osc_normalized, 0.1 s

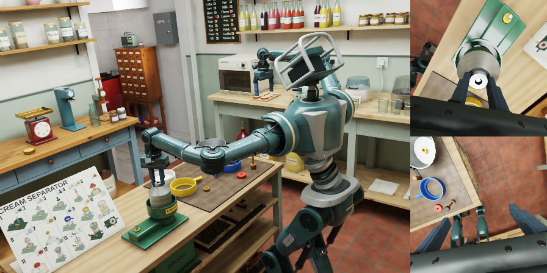R 476 -203 397, 0 0 -100, 0 -100 0, 110. L 355 609 204, 1 0 -100, 85 53 1, 31. Base. Camera -813 1235 870, 74 -57 -35, -63 -77 -10

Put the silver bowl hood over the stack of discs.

[0.000, 0.000, 0.000, 0.000, 0.000, 0.000, -1.00, 0.001, 0.002, -0.033, 0.000, 0.000, 0.000, 0.61, 0.000, 0.000, 0.000]
